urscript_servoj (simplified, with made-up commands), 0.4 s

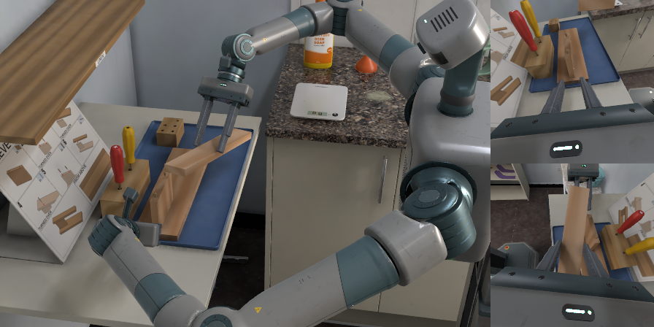R joints 99 58 -99 109 -61 49 -37, 603 -173 179, 15 68 -72, 98 -22 -1, 54. L joints 66 36 -66 82 -67 60 -57, 695 59 84, 3 -82 -57, -100 -4 0, 40. Torso joints 734. Base. Camera 202 1258 1136, 17 -81 -56, -98 -21 0
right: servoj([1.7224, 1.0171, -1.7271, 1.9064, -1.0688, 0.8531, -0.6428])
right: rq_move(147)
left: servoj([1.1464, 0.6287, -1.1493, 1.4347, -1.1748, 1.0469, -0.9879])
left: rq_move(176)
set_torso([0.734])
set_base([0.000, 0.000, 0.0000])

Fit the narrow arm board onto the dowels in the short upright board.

right: servoj([1.8951, 0.9208, -1.8811, 2.0035, -1.3677, 0.9061, -0.0776])
right: rq_move(167)
left: servoj([1.1402, 0.6278, -1.1498, 1.4320, -1.1760, 1.0432, -0.9943])
set_torso([0.739])
set_base([0.000, 0.000, 0.0001])
